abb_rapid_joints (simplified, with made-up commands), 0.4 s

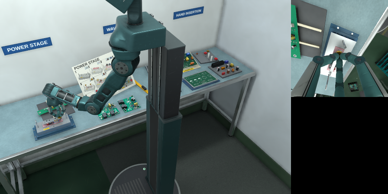R joints 39 27 80 -32 -84 -126, 423 -346 99, 0 1 -100, 10 100 1, 4, tips 0 -11 153, 9 5 153, -9 5 152. Torso joints 741. Base. Camera 376 921 1145, -31 -72 -62, -92 40 -1
MoveAbsJ [38.6,27.1,79.8,-32.2,-83.8,-126.2], v10, fine, tool0;
g_MoveTo 4.5;
Set_thumb [0.0,-10.7,152.8];
Set_index [9.1,5.3,152.8];
Set_middle [-9.0,5.2,152.3];
Set_torso [741.1];
Set_base [0.0,0.0,0.0];

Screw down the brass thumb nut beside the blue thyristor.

MoveAbsJ [40.4,23.7,83.5,-23.1,-74.7,-143.9], v100, fine, tool0;
g_MoveTo 5.0;
Set_thumb [0.0,-10.4,152.8];
Set_index [8.8,5.6,152.8];
Set_middle [-9.0,5.2,151.8];
